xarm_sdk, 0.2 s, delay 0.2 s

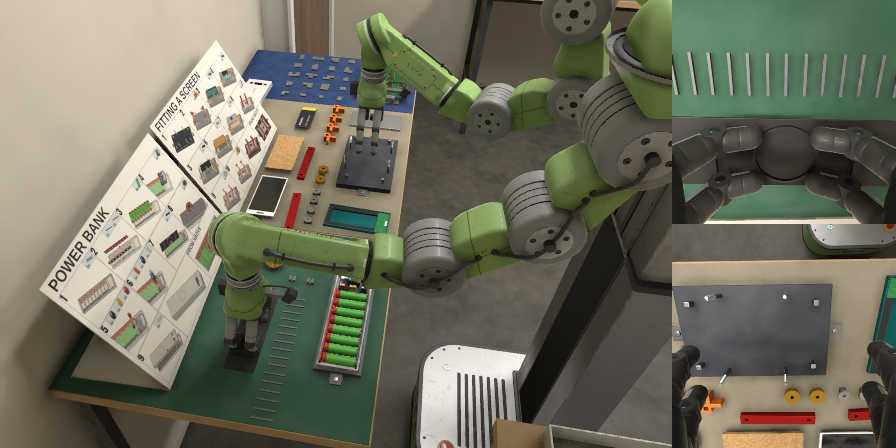R 447 -335 138, 0 0 -100, 0 100 0, 126, tips 18 -74 147, 18 74 147, -18 74 147, -18 -74 147. L 600 236 51, 1 0 -100, 2 100 0, 33, tips 19 25 130, 18 -23 130, -18 -23 130, -18 25 131. Base. Camera 359 792 899, 11 -71 -69, -99 -16 1
right.set_servo_cartesian([447.0, -334.5, 137.7, 180.0, -0.2, 180.0])
right.set_gripper_position(850)
right.move_thumb(18.4, -73.8, 146.7)
right.move_index(18.4, 73.7, 146.7)
right.move_middle(-18.4, 73.7, 146.7)
right.move_ring(-18.4, -73.7, 146.7)
left.set_servo_cartesian([600.5, 235.8, 50.5, 180.0, 0.4, 178.7])
left.set_gripper_position(221)
left.move_thumb(18.7, 25.4, 130.2)
left.move_index(18.4, -23.4, 130.3)
left.move_middle(-18.4, -23.0, 130.4)
left.move_ring(-18.4, 24.7, 130.6)
base.move(0.0, 0.0, 0.0)

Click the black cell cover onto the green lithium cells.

right.set_servo_cartesian([446.5, -334.6, 138.1, 180.0, -0.1, 180.0])
left.set_servo_cartesian([513.1, 203.6, 54.4, 180.0, 0.1, 179.2])
left.set_gripper_position(121)
left.move_thumb(18.6, 19.9, 128.1)
left.move_index(18.4, -12.7, 125.5)
left.move_middle(-18.4, -12.4, 125.7)
left.move_ring(-18.4, 12.6, 125.6)
base.move(0.1, -0.1, 0.0)
